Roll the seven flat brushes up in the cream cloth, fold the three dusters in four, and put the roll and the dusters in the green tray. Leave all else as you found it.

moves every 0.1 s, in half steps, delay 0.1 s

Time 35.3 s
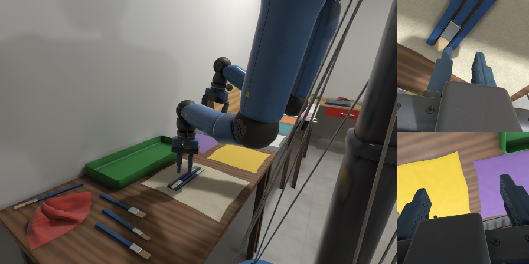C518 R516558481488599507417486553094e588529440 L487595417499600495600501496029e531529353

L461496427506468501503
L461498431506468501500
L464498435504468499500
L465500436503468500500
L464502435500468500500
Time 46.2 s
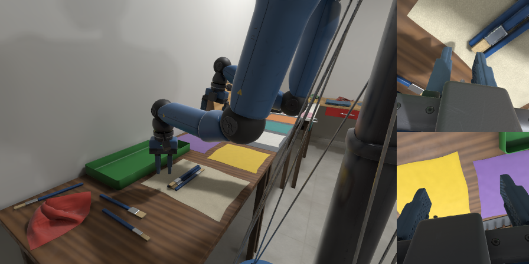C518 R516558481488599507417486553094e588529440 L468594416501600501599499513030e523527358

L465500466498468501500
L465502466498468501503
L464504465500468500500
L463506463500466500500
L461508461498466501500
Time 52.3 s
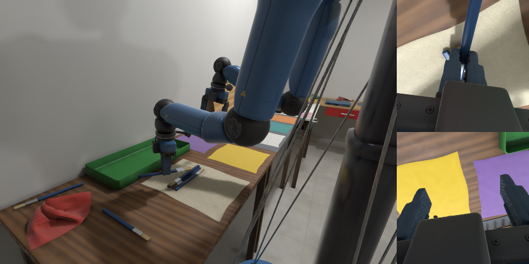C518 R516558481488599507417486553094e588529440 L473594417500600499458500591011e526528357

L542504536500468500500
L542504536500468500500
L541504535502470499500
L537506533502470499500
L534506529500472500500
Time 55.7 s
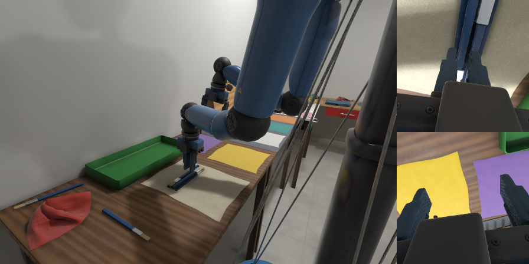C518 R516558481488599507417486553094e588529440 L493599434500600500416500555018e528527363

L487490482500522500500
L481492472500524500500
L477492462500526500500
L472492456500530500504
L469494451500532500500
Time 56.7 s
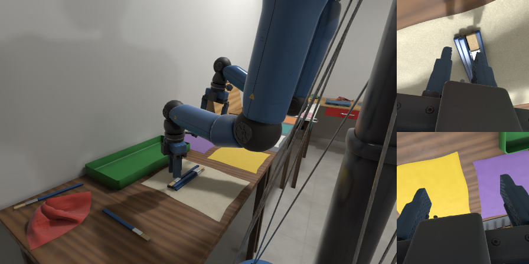C518 R516558481488599507417486553094e588529440 L479594413500600500454500589030e531529352

L466498451500532500500
L469498451498530501500
L470500453498530501500
L470502453500532500503
L467504452500532500500
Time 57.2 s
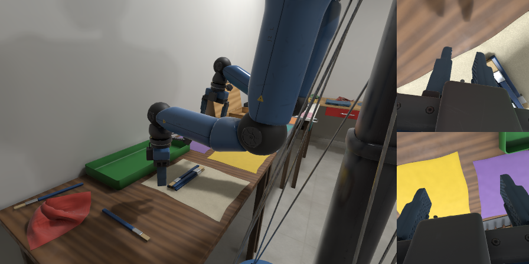C518 R516558481488599507417486553094e588529440 L470594399500600500483500599030e532529349

L466506451498532501500
L465508449498534501500
L465510446500534500500
L466512448500534500500
L467512450498532501500
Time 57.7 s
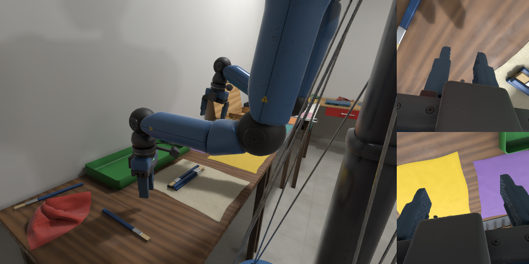C518 R516558481488599507417486553094e588529440 L460596384501600500517499598033e530529348

L470512453498530501500
L472514456500530500500
L475514464500528500500
L480514470498526501500
L485514476498524501500
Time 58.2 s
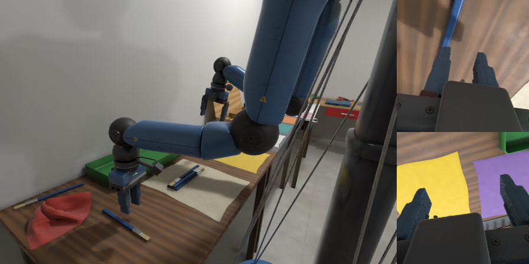C518 R516558481488599507417486553094e588529440 L452600372500600500544500590033e526529349

L489514486500520500500
L494514492
L498516494
L499520496498500501500
L499522498
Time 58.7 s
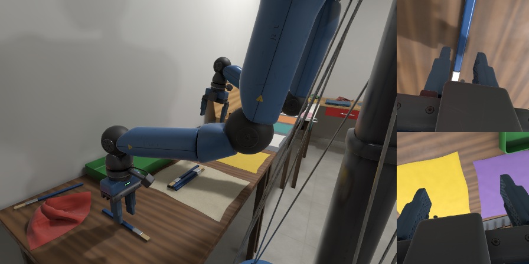C518 R516558481488599507417486553094e588529440 L450604369501600500554500584033e525528349

L499520498
L499518498
L499514498
L500508500
L500504500
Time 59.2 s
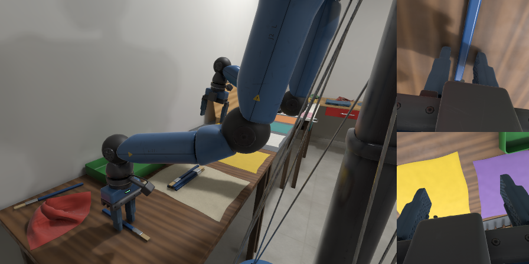C518 R516558481488599507417486553094e588529440 L449610369500600499554500584033e523528349

hold
hold
L500498500500500500467
hold
hold
hold
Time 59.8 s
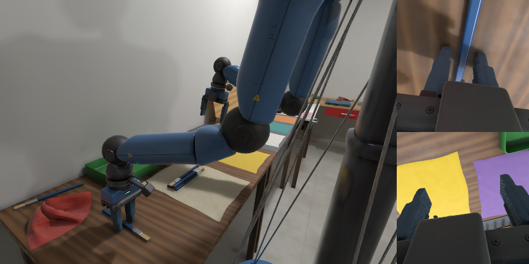C518 R516558481488599507417486553094e588529440 L449610369500600499554500584029e523528349

hold
hold
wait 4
L500492500
L501484502
L501476502
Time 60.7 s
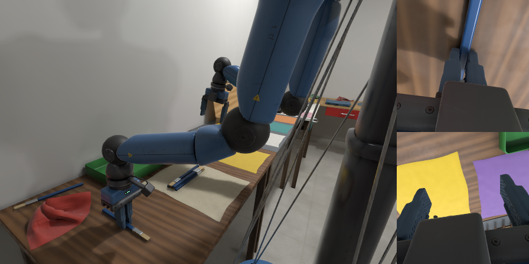C518 R516558481488599507417486553094e588529440 L449610369500600499554500584011e523528349

L502470503
L504470505
L504474505500502500500
L506478508500510500500
L508482514502516499500
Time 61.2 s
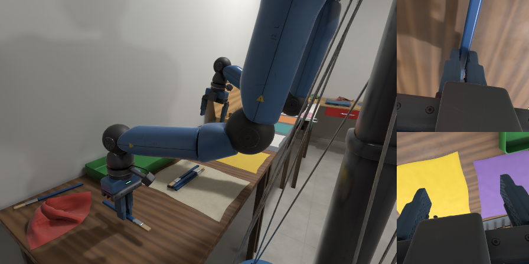C518 R516558481488599507417486553094e588529440 L450602370500600499555501584011e525529349

L512482523502520499500
L517484530500524500500
L522484536500528500500
L527484542500530500500
L529486546500530500500
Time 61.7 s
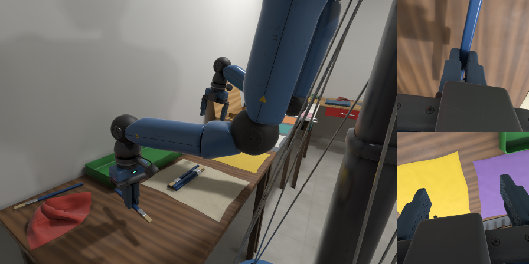C518 R516558481488599507417486553094e588529440 L455597378500600500573500568011e529529349

L530488550502532499500
L531488552502532499500
L532488553502532499500
L532492553502534499500
L531494552500532500500
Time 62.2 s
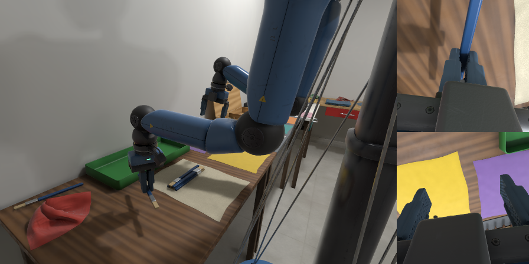C518 R516558481488599507417486553094e588529440 L463594392500600500590500543011e531529349

L530494550500530500500
L527496547502530499500
L527498547502532499500
L527500547502532499500
L529502548500532500500
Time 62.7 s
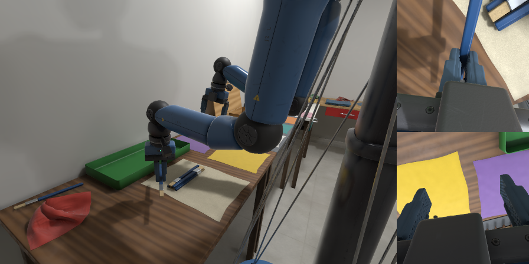C518 R516558481488599507417486553094e588529440 L471593404500600500599500517011e530529351

L531502552500532500500
L532502553500532500500
L531504554502532499500
L529504553502532499500
L530504550500532500500
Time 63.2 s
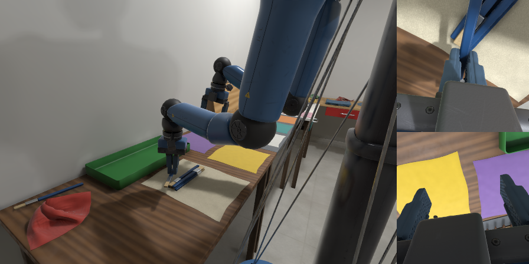C518 R516558481488599507417486553094e588529440 L480594420501600500598499483011e528528357

L529504548500530500500
L528506544502530499500
L523506538502528499500
L518506531500526500500
L514506525500522500500
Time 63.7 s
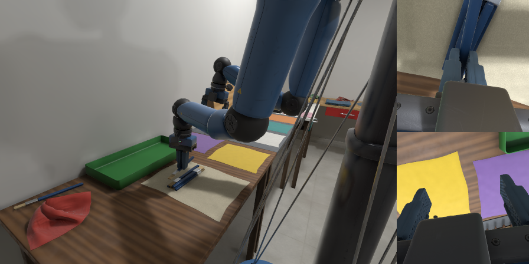C518 R516558481488599507417486553094e588529440 L487596431501600500591499458011e526527362

L509508516500518500500
L507508510502510499500
L504510505
L502514503
L501518502
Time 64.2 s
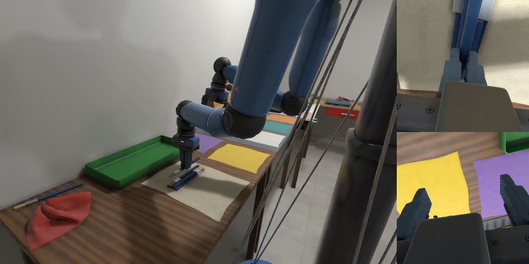C518 R516558481488599507417486553094e588529440 L489598435501600500584499446011e526526365

L501518502
L501516502
L501512502
L501508502
hold
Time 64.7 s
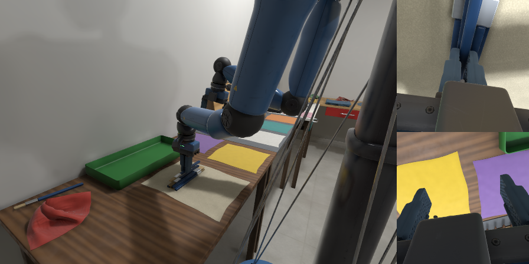C518 R516558481488599507417486553094e588529440 L490603436501600500584499446011e525526367

hold
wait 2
L500502500500502500510
L500502500500502500507
hold
hold
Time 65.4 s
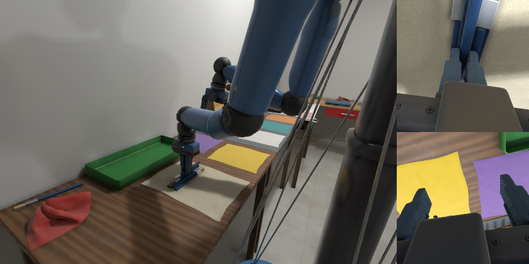C518 R516558481488599507417486553094e588529440 L490603436501600500584499445011e525526367

hold
hold
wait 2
L500490500
L500482497
L500472497
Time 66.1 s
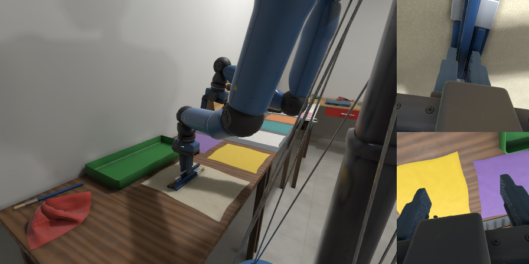C518 R516558481488599507417486553094e588529440 L490603436501600500584499445018e525526367

L499466498500500500503
L490462497
L482460493
R500498500501500502500 L466454488
R500496500 L450450480
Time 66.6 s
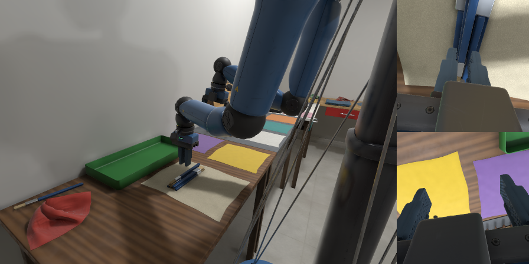C518 R516558481488599507417486553094e588529440 L487592435501600500584499445021e525526365

R500494500502500503500 L436446475
R498492501502500503500 L428446471498500501504
R497490500502500503500 L419446468
R497488500502500503500 L413446467
R500486500504500505500 L413448467
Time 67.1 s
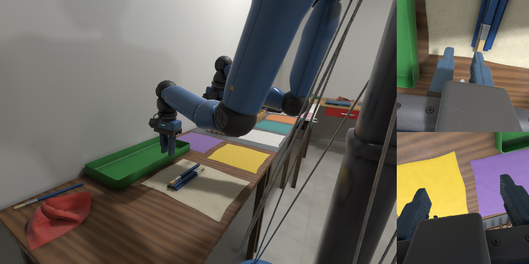C518 R516556481485598509417482553094e589529440 L467577427501600500584500445025e517525367

R500486500504500505500 L413452467500498500503
R500486500502500503500 L417458469
R498484501502500503500 L420464473
R498484501504500505500 L420468477500502503500
R498486501504500505500 L420470480501504504500
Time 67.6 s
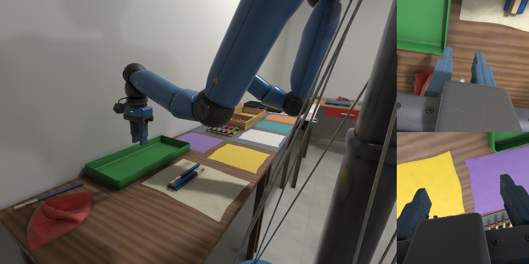C518 R515552481481598512418478552094e589529439 L446566420501600500584499446028e507521370

R498486501504500505500 L414472479502506503500
R498486501 L409472478502506503500
R500490500502500503500 L407474479501506504500
R498492501504500505500 L406476481502506506500
R500494500 L404476482504506505500
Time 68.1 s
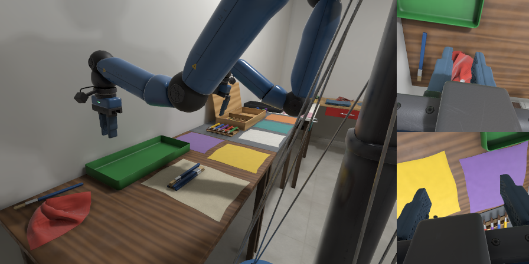C518 R515549482477596515419473552094e591529438 L419558414498600502581503441028e487510373

R500494500500500503500 L407476482504506505500
L412478483502508506500
R500498500501500502500 L422482486502508506500
R500500500 L433484487504506505500
L446486491504504505500
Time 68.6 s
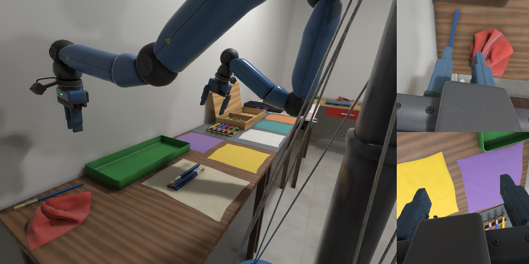C518 R515548482475596516419471551094e591529438 L397553410494600505577507436028e473498374

L462490493501504504500
L478494497501504504500
L489496498
hold
hold
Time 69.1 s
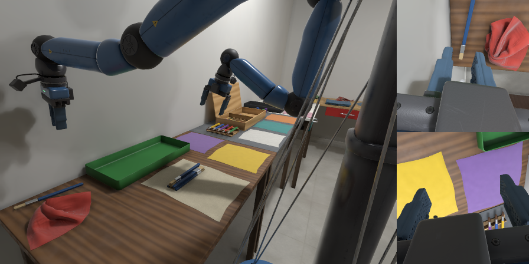C518 R515548482475596516419470551094e591529438 L388551408492599507574511434028e467490374

hold
R500502500 L500502500
R500510500e498510501 L500510500e497508500
R500520500e498522501 L500520500e497520500
R500530500e498534501 L500532500e500534500
R500540500e500540500 L500540500e500538500
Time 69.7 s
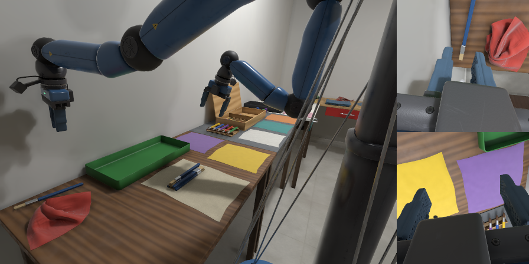C518 R515550482475596516419471551094e591531438 L388553408492599507574511434028e467492374

R500548500e503542498 L500548500e500540500
R500550500e503540498 L500550500e498538501
R502544499e502540499 L500544500e500538500
R502540499e500540500 L502538499e500540500
R502536499e498540501 L502536499e500540500
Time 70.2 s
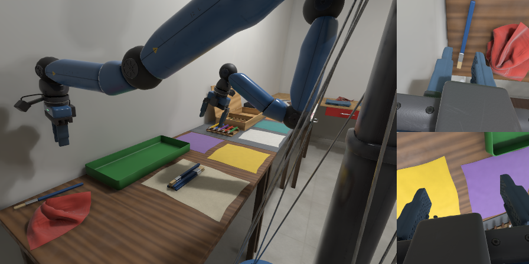C518 R515563482475596516419471551094e592542438 L388566408492599507574511434028e467502374

R500538500e498540501 L500538500e500540500
R500540500e498540501 L500540500e500540500
R500538500e498540501 L500538500e500540500
R500538500e498540501 L500538500e500540500
R500540500e500540500 L500540500e500540500
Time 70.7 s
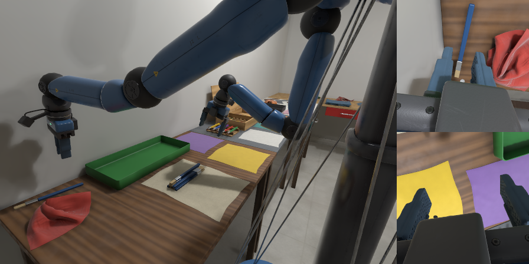C518 R515574482475596516419471551094e592554438 L388577408491599507574511434028e467514374

R500540500e500540500 L502540499e500540500
R502540499e500540500 L502538499e500538500
R502538499e498540501 L500538500e500538500
R500538500e498540501 L500538500e500540500
R500538500e498540501 L500538500e500540500
